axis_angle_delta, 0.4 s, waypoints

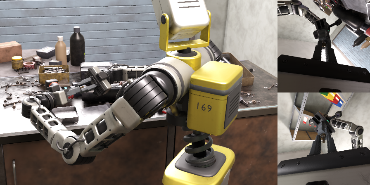R 492 -95 1015, 15 99 0, -75 11 -65, 17. L 497 -67 1015, -15 -99 0, 93 -14 -35, 12. Camera -402 1095 1619, 44 -81 -39, -87 -48 3

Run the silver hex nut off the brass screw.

right position: 0.0 0.0 0.0; rotation: 0.15 0.99 0.00 54.7
left position: -0.1 0.0 0.0; rotation: -0.15 -0.99 0.00 54.8; gripper: 0.0
